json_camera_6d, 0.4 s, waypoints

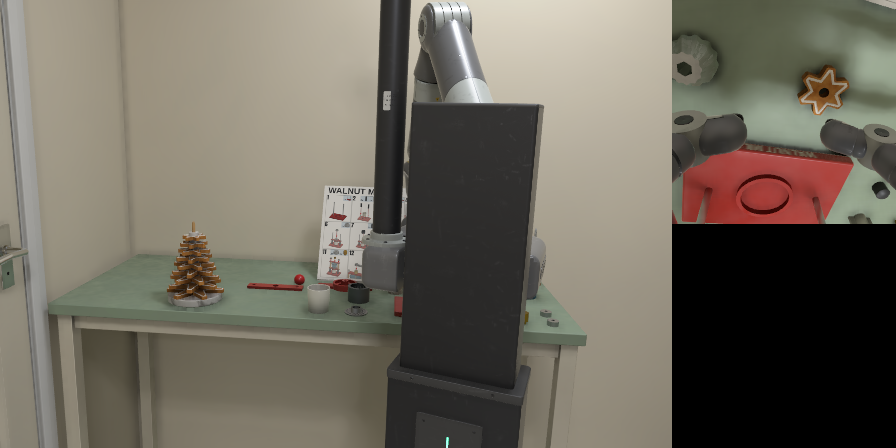R 240 137 1549, 8 98 20, 99 -9 7, 48, tips 0 -37 158, 30 124 157, 0 35 160, -30 124 157. Base. Camera 491, 2 -98 -19
{"arm": {"position": [0.240, 0.137, 1.549], "rotation": [-0.088, -0.192, 0.978, 0.993, -0.094, 0.071], "gripper": 0.048, "thumb": [0.000, -0.037, 0.158], "index": [0.030, 0.124, 0.157], "middle": [0.000, 0.035, 0.160], "ring": [-0.030, 0.124, 0.157]}, "base": [0.000, 0.000, 0.000]}

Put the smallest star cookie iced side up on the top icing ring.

{"arm": {"position": [0.281, 0.178, 1.564], "rotation": [0.055, -0.190, 0.980, 0.996, -0.065, -0.068], "gripper": 0.048, "thumb": [0.000, -0.037, 0.157], "index": [0.030, 0.124, 0.158], "middle": [0.000, 0.035, 0.160], "ring": [-0.030, 0.125, 0.157]}, "base": [0.000, 0.000, 0.000]}
